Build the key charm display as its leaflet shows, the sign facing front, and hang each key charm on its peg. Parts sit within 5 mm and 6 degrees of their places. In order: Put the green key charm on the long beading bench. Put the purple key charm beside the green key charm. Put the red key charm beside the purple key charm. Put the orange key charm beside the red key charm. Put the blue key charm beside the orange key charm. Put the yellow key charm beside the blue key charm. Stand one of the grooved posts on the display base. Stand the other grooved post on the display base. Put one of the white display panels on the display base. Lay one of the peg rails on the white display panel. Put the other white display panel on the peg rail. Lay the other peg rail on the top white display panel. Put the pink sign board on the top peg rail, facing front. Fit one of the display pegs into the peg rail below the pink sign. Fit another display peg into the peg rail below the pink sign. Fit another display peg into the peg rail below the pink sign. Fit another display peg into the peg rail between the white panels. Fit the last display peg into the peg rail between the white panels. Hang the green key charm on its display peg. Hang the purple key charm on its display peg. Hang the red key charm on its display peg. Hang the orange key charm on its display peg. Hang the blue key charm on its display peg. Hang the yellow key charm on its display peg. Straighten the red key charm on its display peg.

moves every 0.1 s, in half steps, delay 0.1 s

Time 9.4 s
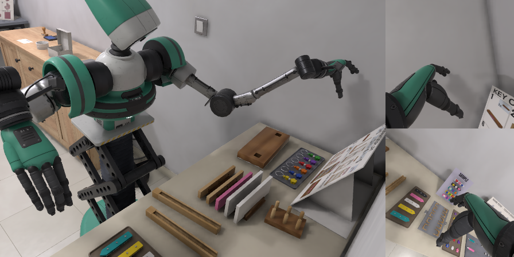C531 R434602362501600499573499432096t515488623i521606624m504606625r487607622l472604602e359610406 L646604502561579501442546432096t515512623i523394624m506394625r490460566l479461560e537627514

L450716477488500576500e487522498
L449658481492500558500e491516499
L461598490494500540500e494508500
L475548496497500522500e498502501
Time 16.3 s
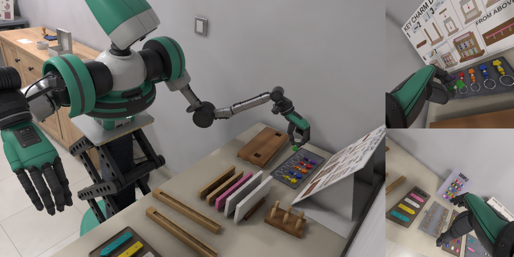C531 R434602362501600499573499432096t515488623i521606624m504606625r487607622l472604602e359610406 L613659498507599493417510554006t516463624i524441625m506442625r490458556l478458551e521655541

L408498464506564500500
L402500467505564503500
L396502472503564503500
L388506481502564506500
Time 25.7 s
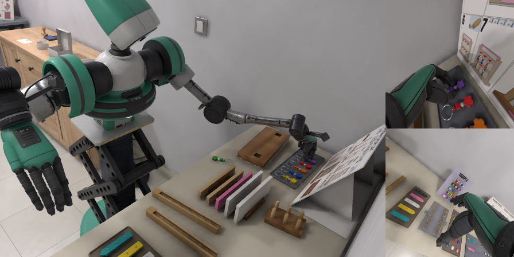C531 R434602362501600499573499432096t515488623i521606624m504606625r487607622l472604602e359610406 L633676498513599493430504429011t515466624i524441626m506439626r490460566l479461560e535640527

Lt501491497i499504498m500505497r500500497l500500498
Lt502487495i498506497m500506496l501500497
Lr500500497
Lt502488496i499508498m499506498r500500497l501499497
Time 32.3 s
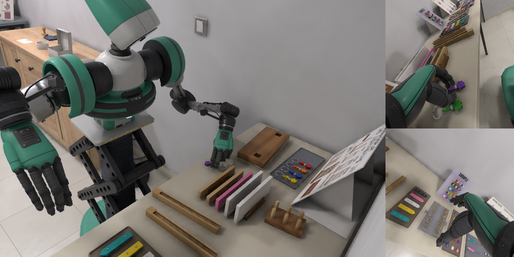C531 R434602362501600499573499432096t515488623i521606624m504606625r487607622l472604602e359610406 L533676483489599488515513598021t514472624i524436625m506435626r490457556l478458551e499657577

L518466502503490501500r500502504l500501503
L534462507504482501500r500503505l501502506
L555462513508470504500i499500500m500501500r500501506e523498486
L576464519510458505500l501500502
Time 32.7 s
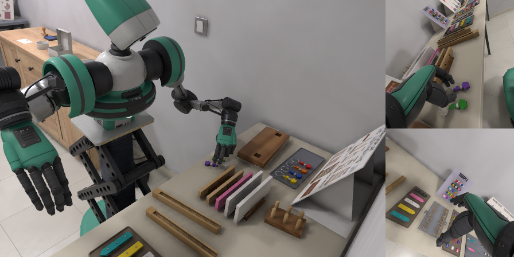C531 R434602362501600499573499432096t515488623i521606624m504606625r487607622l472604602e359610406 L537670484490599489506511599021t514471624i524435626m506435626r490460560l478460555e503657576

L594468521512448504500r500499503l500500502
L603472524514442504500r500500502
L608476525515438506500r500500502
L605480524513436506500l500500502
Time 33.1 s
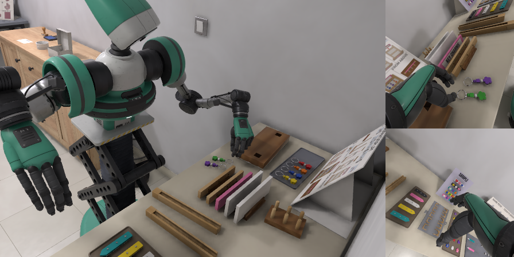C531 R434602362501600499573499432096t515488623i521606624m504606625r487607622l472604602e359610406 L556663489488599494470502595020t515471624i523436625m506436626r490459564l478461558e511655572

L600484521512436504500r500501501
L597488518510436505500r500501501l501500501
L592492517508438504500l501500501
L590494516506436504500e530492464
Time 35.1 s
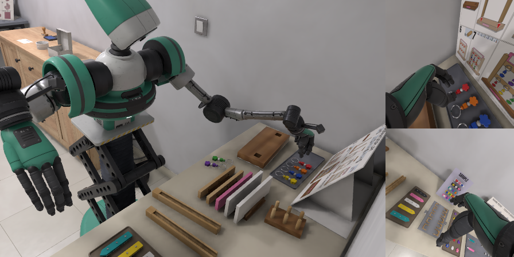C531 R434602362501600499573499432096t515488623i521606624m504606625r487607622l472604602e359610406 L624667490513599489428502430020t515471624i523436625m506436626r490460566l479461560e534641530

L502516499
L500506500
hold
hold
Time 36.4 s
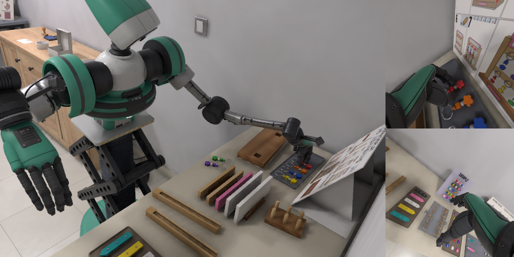C531 R434602362501600499573499432096t515488623i521606624m504606625r487607622l472604602e359610406 L625676490512599492428504430020t515471624i523436625m506436626r490460566l479461560e533641529

hold
Lt500496501i500505500m500506500
hold
Lt500496500i500506500m500506499
Lt500494500i500505500m500504500
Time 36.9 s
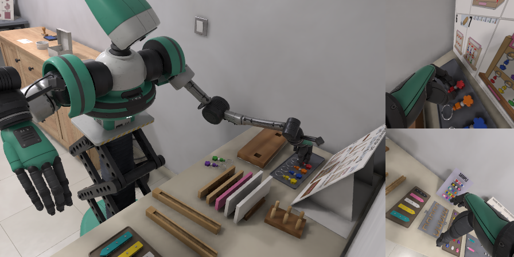C531 R434602362501600499573499432096t515488623i521606624m504606625r487607622l472604602e359610406 L625676490512599492428504430011t515467625i523440626m506442626r490460566l479461560e533642529

Lt501494498i500503499m500503499l500500499
Lt501490497i499504498m500505498r500500498l500500498
Lt502488496i499505498m500506497r500500497l500500497
Lt501487496i499506498m499507497r500500497
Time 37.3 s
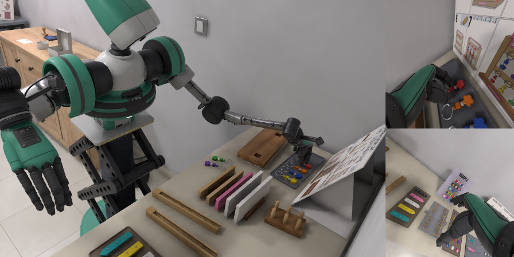C531 R434602362501600499573499432096t515488623i521606624m504606625r487607622l472604602e359610406 L625676490512599492428504430007t515465624i523442625m507443625r490460564l479461558e533642529

Lr500500497l501499497
Lt501486496i499507498m499508497r500500497
L500498500m500507497r500500497l501499498
L500496500r500500497l500500498
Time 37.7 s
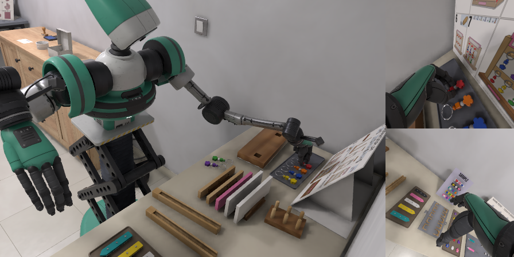C531 R434602362501600499573499432096t515488623i521606624m504606625r487607622l472604602e359610406 L625676490512599492428504430006t515464624i524442625m506443625r490460561l479460555e533642529

L500490500
L500482500500504500500t501487495r500499497l500500498
L497472499502510499500
L497466497502522499500t501488496l500499498
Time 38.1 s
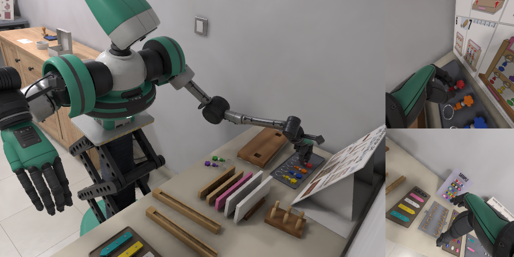C531 R434602362501600499573499432096t515488623i521606624m504606625r487607622l472604602e359610406 L625673489512599492426504432006t515465624i524442625m506443625r490460558l479460552e534641529

L494462496501534497500t501487496r499499499
L494460496501546497500e501512548
L491460492501556497500t501486495r500499499l500499499e501510554
L490460489503562497500r500498499e500506557
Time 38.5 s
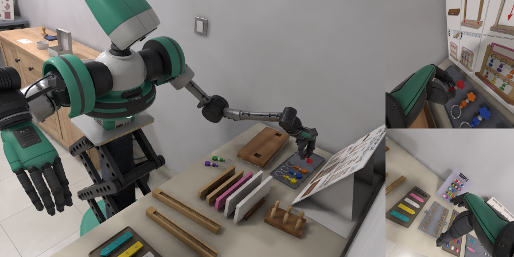C531 R434602362501600500573499432096t515488623i521606624m504606625r487607622l472604602e359610406 L623665488512599490410506457007t515465624i524443625m506444625r490459557l478458551e534644538

L482464485503564497500
L471468482505564496500
L459474480505564496500
L450480477507564496500
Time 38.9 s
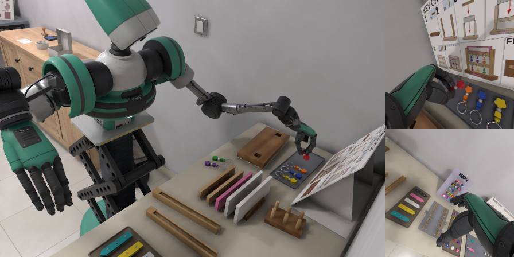C531 R434602362501600499573499432096t515488623i521606624m504606625r487607622l472604602e359610406 L618658485510599489401511501006t515464624i524443625m506443625r490457556l478458551e533645548

L440486472507564496500
L433488470509564497500
L427492472509564497500
L420496474508564497500
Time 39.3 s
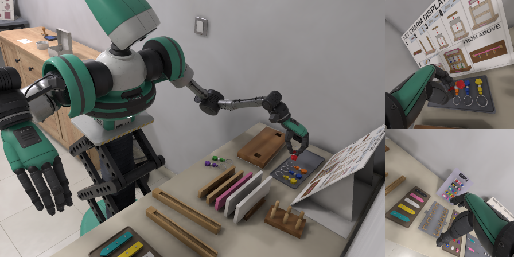C531 R434602362501600499573499432096t515488623i521606624m504606625r487607622l472604602e359610406 L605656479510599491411513545006t515464624i524443625m506443625r490457556l478458551e531645556

L410502478508564499500
L403506482509564501500
L394512485507564502500
L388516487508564504500
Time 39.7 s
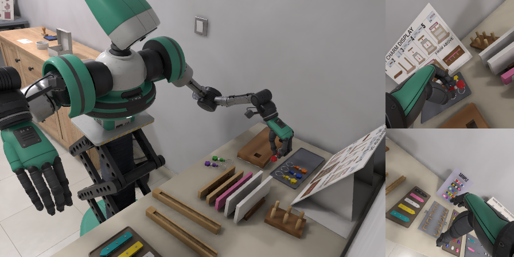C531 R434602362501600499573499432096t515488623i521606624m504606625r487607622l472604602e359610406 L585657475508599493440510579006t515464624i524443625m506443625r490457556l478458551e528645565

L382518489506562504500
L377516493504562507500
L374516496503560509500
L368514498502558512500
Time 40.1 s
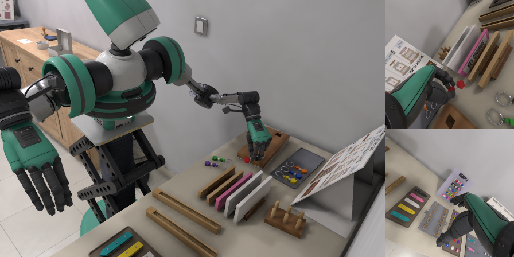C531 R434602362501600499573499432096t515488623i521606624m504606625r487607622l472604602e359610406 L560660473504600494478506597006t515464624i524443625m506443625r490457556l478458551e525645571

L367514500501554515500
L370516502501552515500
L385522503501546515500
L404530503500536513500
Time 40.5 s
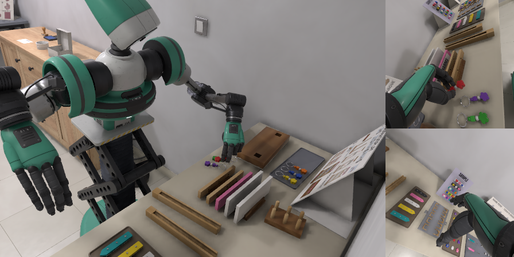C531 R434602362501600499573499432096t515488623i521606624m504606625r487607622l472604602e359610406 L534663474494600495514506599006t515464624i524443625m506443625r490457556l478458551e521646575

L431536502499526511500
L458540501500516506500
L481534500501508504500
L492524501
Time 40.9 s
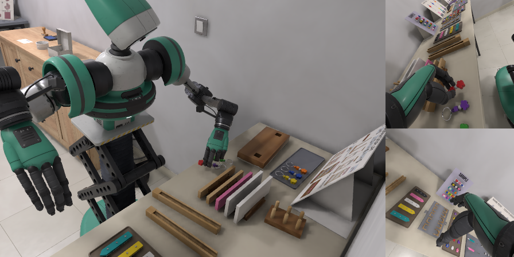C531 R434602362501600499573499432096t515488623i521606624m504606625r487607622l472604602e359610406 L524671474489599496527506596006t515464624i524443625m506443625r490457556l478458551e518648576

L498514501
hold
hold
hold
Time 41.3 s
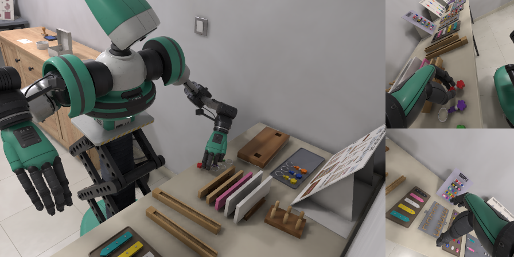C531 R434602362501600499573499432096t515488623i521606624m504606625r487607622l472604602e359610406 L524672474489599497527506596006t515464624i524443625m506443625r490457556l478458551e518648576

L500504500494502500500
L500510500490502501500
L501518502490504501500t502487496i498507497m499508496
L501522502492502501500
L500518500494502502500
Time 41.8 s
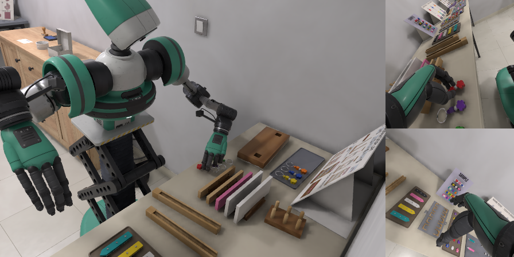C531 R434602362501600499573499432096t515488623i521606624m504606625r487607622l472604602e359610406 L524675474488599491529512595006t515465624i523443625m506444625r490457556l478458551e515649578

L498512501
hold
hold
hold
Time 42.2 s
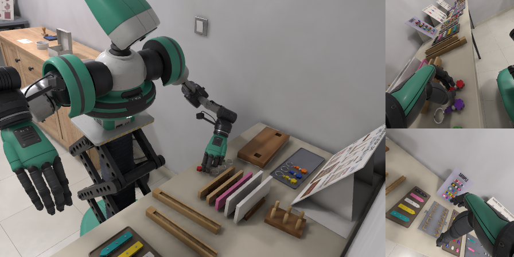C531 R434602362501600499573499432096t515488623i521606624m504606625r487607622l472604602e359610406 L524676474487599489529514595006t515465624i523443625m506444625r490457556l478458551e514649579

L500500500
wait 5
Lt500486496m500507497
hold
Lt500490497i499505499m500505498
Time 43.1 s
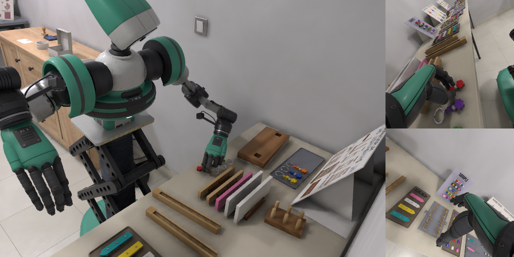C531 R434602362501600499573499432096t515488623i521606624m504606625r487607622l472604602e359610406 L524676474487599489529514595006t515465624i523443625m506444625r490457556l478458551e514649579

Lt500497499i500501499m500502499
Lt500501500i500499500m500500499
Lt500502500m500499500
Lt500502500i500498500m500498500
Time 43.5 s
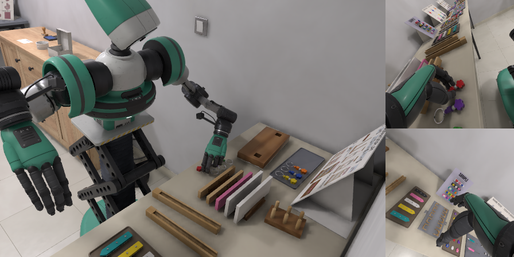C531 R434602362501600499573499432096t515488623i521606624m504606625r487607622l472604602e359610406 L524676474487599489529514595009t515466624i523441625m506442625r490457556l478458551e514649579

Lt500503500i500498500m500498500
Lt500506500i500495500m500494500r500501502l500501501
Lt500506500i500496500r500502504l500502504
Lt500506500i500498500r500501503l501503504
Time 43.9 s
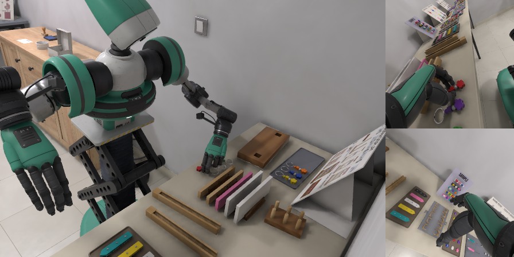C531 R434602362501600499573499432096t515488623i521606624m504606625r487607622l472604602e359610406 L524676474487599489529514595017t515469624i523436625m506437625r490458558l478459552e514649579

Lt500505501r500501506l501502505
Lr500501505l500500503
L500498500t500504501r500500504l500500503
L500494500r500500502
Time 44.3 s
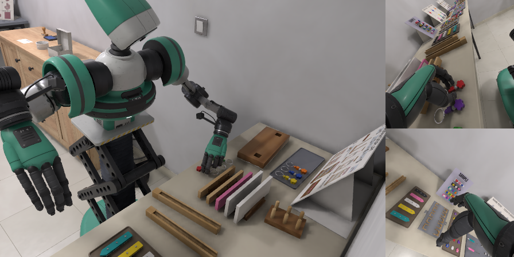C531 R433602362501600499573499432096t515488623i521606624m504606625r487607622l472604602e359610406 L524676474487599489529514595020t515471624i523436625m506436625r490459564l478461557e514649579

L502484499500498500500r500500502l501500502
L509472501502494499500t500499500
L522462508504486499500t500497500
L538456513504476499500l500500501
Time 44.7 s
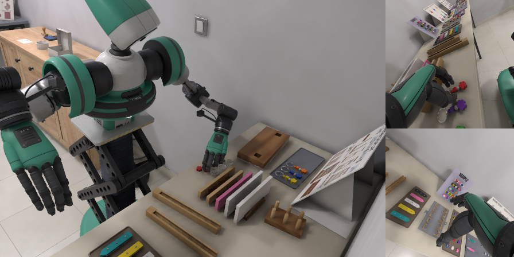C531 R434602362501600499573499432096t515488623i521606624m504606625r487607622l472604602e359610406 L526671474488599490525513596021t515473625i523436625m506436625r490459566l479461559e516648579

L556458517506464498500
L573460522508454497500
L585462526510446499500
L590464529512442498500
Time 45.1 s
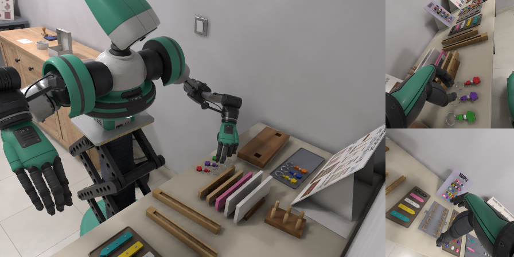C531 R434602362501600499573499432096t515488623i521606624m504606625r487607622l472604602e359610406 L540663479491599492495507600020t515471625i523436625m506436625r490459566l479461560e518645581

L592468528510440499500e514492497
L591472526509438497500e514494491
L591478524506438500500
L589480521504438501500
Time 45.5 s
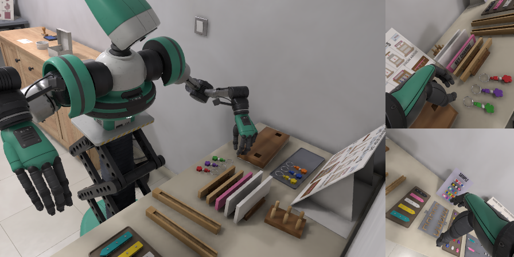C531 R434602362501600499573499432096t515488623i521606624m504606625r487607622l472604602e359610406 L558658484494600495454501589020t515471625i523436625m506436625r490459566l479461560e521643580

L585486522503438501500
L583488521503438501500
L582490519503438501500
L579492516501438502500
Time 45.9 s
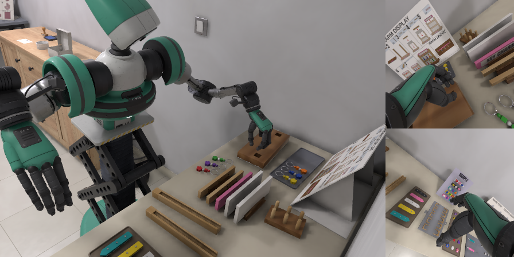C531 R434602362501600499573499432096t515488623i521606624m504606625r487607622l472604602e359610406 L575655488494600494421499561020t515471625i523436625m506436625r490459566l479461560e525643576

L574494513501438502500
L568498513501438502500
L565500510498438501500
L562502509497438499500
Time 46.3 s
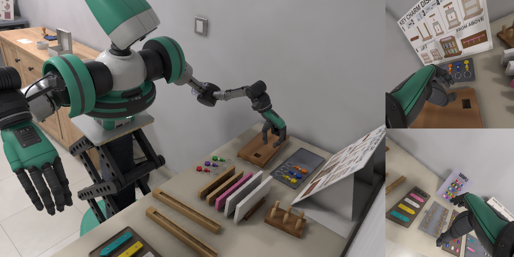C531 R434602362501600499573499432096t515488623i521606624m504606625r487607622l472604602e359610406 L590654491494599490402497522020t515471625i523436625m506436625r490459566l479461560e529643568

L558504504497438499500
L556508498497438497500
L556514490499440496500
L555518481498440494500
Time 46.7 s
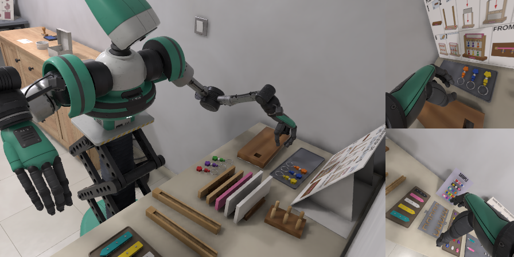C531 R434602362501600499573499432096t515488623i521606624m504606625r487607622l472604602e359610406 L602656491500599487402497479020t515471625i523436625m506436625r490459566l479461560e533643556

L552524472499440492500
L549530464499442492500
L543536464501448491500
L534538470499456492500
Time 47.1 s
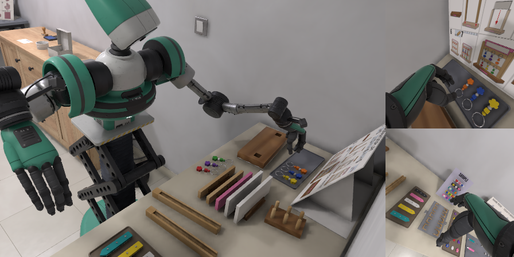C531 R434602362501600499573499432096t515488623i521606624m504606625r487607622l472604602e359610406 L613661485509599488418500442020t515471625i523436625m506436625r490459566l479461560e535642539

L524540477500470494500
L516536486501480496500
L508528493
L501518497
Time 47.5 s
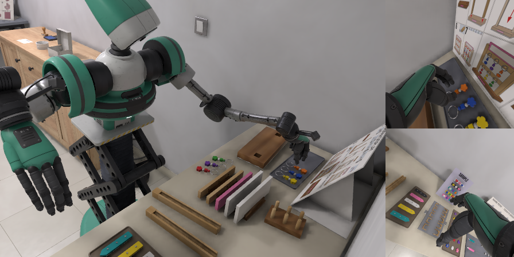C531 R434602362501600499573499432096t515488623i521606624m504606625r487607622l472604602e359610406 L617669482514598490429503430020t515471625i523436625m506436625r490459566l479461560e535640531

L499510498
hold
hold
hold
L500506500503498501500
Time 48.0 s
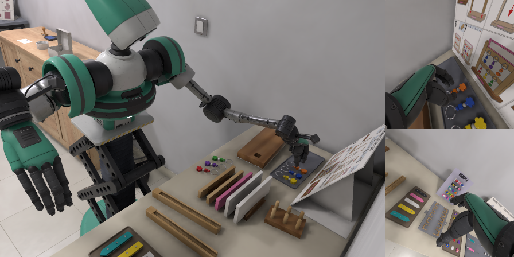C531 R434602362501600499573499432096t515488623i521606624m504606625r487607622l472604602e359610406 L617670482514598490429503430020t515471625i523436625m506436625r490459566l479461560e535641531

L501514502503498503500
L500524500503500503500
L500528500503500501500
L500526500
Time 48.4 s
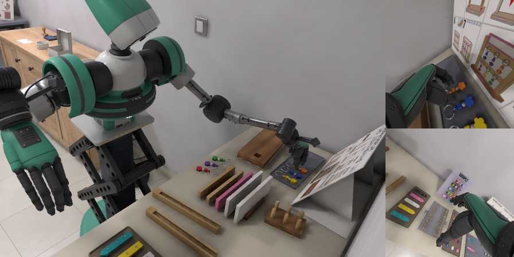C531 R434602362501600499573499432096t515488623i521606624m504606625r487607622l472604602e359610406 L617674482513599492429503429020t515471625i523436625m506436625r490459566l479461560e534641530

L500516500
hold
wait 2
Lt500497500i500502500m500503500
Lt500495500i500505500m500505500
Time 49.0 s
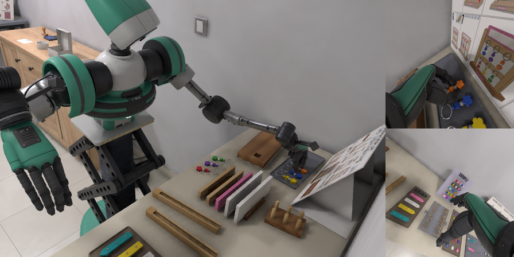C531 R433602362501600499573499432096t515488623i521606624m504606625r487607622l472604602e359610406 L617676482513599492429503429019t515470625i523437625m506436626r490459566l479461560e534641530

hold
Lt500494500i500505500m500506500
Lt500497499i500501500m500503499
Lt500492498i500503499m500505498r500500499l500500499
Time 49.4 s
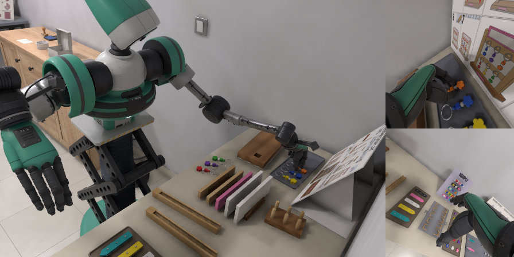C531 R434602362501600499573499432096t515488623i521606624m504606625r487607622l472604602e359610406 L617676482513599492430504429010t515465625i524441626m506440626r490459566l479461560e534641530

Lt501488495i499506497m500506496r500500497l501500497
Lt501487495i499507497m500506497
Li499508498m500507498r500500497l501499497
Lr500500497l501500498
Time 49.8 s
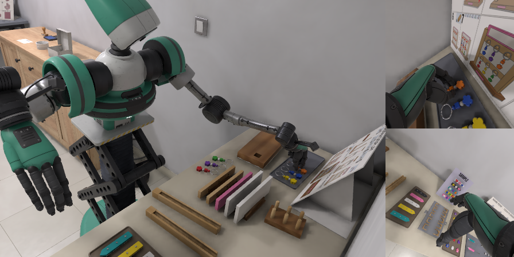C531 R434602362501600499573499432096t515488623i521606624m504606625r487607622l472604602e359610406 L617676482513599492429504429007t515463623i524442625m507441625r490460563l479460556e534641530

Lm499506498l500500498
L500498500t502488496i498507497r500500497l500500498
L500494500
L498486501501502502500r500499497l500499498
